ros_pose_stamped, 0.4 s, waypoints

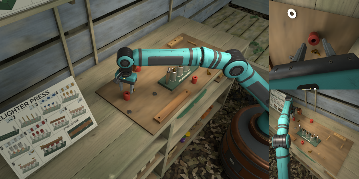R 943 440 84, 0 0 -100, 100 10 0, 51. Camera 514 1213 960, 31 -64 -70, -90 -44 0
pose: {position: {x: 0.9428, y: 0.4399, z: 0.0837}, orientation: {x: -0.671, y: -0.741, z: 0.000, w: 0.000}}
gripper: {position: 0.0510}

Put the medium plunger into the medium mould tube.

pose: {position: {x: 0.9420, y: 0.4415, z: 0.0485}, orientation: {x: -0.671, y: -0.741, z: 0.000, w: 0.000}}
